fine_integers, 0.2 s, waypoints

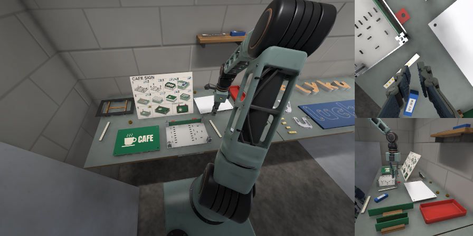R 481 -191 119, -1 0 -100, 94 -35 -1, 18. Base. Head -8 50. Camera -4 124 690, 63 -9 -77, -15 -99 0
48061,-19112,11930,-25711,-17901,71,1800,0,0,0,-1476,8798

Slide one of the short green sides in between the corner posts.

47623,-24102,12430,-27170,-15590,58,1799,-5,8,3,-1468,8794
